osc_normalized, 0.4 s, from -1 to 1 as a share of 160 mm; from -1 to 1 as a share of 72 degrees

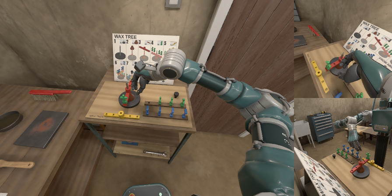R 498 11 1019, -10 36 -93, 92 39 5, 18, tips 15 30 125, 23 63 126, 6 64 125, -10 41 65, -22 39 59. Camera 132 -9 1375, 66 -5 -75, -8 -100 0

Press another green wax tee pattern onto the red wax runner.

[0.029, -0.193, -0.061, 0.003, 0.003, 0.222, 0.63, 0.000, 0.000, 0.000, 0.000, 0.000, 0.000, 0.000, 0.000, 0.000, 0.000, 0.000, 0.000, 0.000, 0.000, 0.000]
